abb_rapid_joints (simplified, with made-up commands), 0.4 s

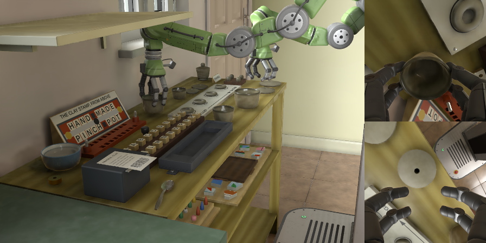R joints -17 -52 82 81 123 143 -5, 351 -116 61, 0 0 -100, -82 57 0, 48, tips 19 -32 131, 18 32 131, -18 32 131, -18 -32 131. L joints 8 33 23 48 132 128 91, 643 291 57, 4 5 -100, -82 57 0, 65, tips 19 41 146, 18 -39 146, -18 -39 146, -18 42 146. Torso joints 685. Base. Camera -65 1593 453, 40 -86 -31, -91 -41 -3
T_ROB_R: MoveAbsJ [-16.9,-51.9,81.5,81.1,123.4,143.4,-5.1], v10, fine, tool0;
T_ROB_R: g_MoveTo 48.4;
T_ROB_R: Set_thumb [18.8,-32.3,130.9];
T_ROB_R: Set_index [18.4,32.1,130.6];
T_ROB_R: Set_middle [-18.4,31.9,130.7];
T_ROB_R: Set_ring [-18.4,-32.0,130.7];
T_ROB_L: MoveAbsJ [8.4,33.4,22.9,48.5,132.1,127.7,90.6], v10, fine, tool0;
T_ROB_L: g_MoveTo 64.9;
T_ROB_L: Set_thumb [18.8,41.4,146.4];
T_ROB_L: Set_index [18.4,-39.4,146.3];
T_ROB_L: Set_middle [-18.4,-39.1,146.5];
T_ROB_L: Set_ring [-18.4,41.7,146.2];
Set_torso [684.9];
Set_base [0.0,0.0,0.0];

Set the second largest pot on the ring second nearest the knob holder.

T_ROB_R: MoveAbsJ [-16.8,-52.0,81.5,81.2,123.4,143.4,-5.1], v10, fine, tool0;
T_ROB_R: g_MoveTo 48.5;
T_ROB_R: Set_thumb [18.8,-32.2,131.0];
T_ROB_R: Set_index [18.4,32.8,130.5];
T_ROB_R: Set_middle [-18.4,32.5,130.6];
T_ROB_R: Set_ring [-18.4,-32.4,129.9];
T_ROB_L: MoveAbsJ [1.8,24.1,31.6,54.8,124.3,138.6,89.4], v200, fine, tool0;
T_ROB_L: g_MoveTo 49.9;
T_ROB_L: Set_thumb [18.6,30.3,145.4];
T_ROB_L: Set_index [18.4,-23.0,144.5];
T_ROB_L: Set_middle [-18.4,-21.8,143.9];
T_ROB_L: Set_ring [-18.4,24.7,144.6];
Set_base [0.0,0.1,0.0];
